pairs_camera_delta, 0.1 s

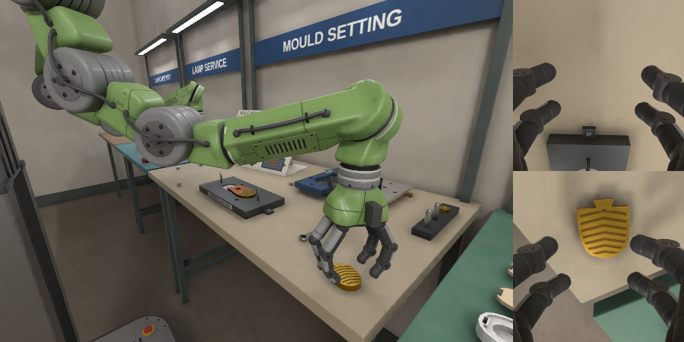R 159 162 414, 3 96 29, 99 -7 15, 59, tips 18 -41 146, 18 34 146, -18 34 146, -18 -34 146. L -240 -71 1045, 4 96 28, 79 -20 58, 70, tips 18 43 147, 18 -43 147, -18 -43 147, -18 43 147. Base. Camera 325, -3 -96 -29

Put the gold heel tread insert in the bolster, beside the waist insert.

R: position x=+0 y=+0 z=+0 rotation rx=+0.0 ry=+0.0 rz=+0.0 grip=+6 thumb thumb_x=+0 thumb_y=+0 thumb_z=+0 index index_x=+0 index_y=+7 index_z=+0 middle middle_x=+0 middle_y=+7 middle_z=+0 ring ring_x=+0 ring_y=-7 ring_z=+0 | L: position x=+0 y=+0 z=+0 rotation rx=+0.2 ry=+0.0 rz=+0.1 grip=-1 thumb thumb_x=+0 thumb_y=+0 thumb_z=+0 index index_x=+0 index_y=-1 index_z=+0 middle middle_x=+0 middle_y=+0 middle_z=+0 ring ring_x=+0 ring_y=-1 ring_z=+0 | base forward=+0 left=+0 turn_left=+0.0
